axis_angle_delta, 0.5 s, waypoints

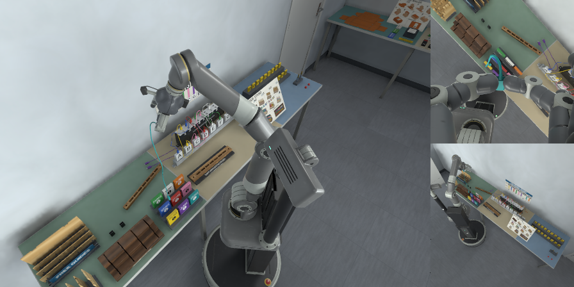R 423 -83 765, 45 3 -89, 12 -99 2, 5, tips 0 -17 159, 30 95 176, 0 11 161, -30 95 177. Base. Camera 154 574 1442, 5 -64 -76, -100 -7 0

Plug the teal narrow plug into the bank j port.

position: 0.0 0.0 0.0; gripper: 0.0; thumb: 0.0 0.6 -0.4; index: 0.0 0.0 0.0; middle: 0.0 -0.8 -0.5; ring: 0.0 0.0 0.0
base: 0.0 0.0 0.0
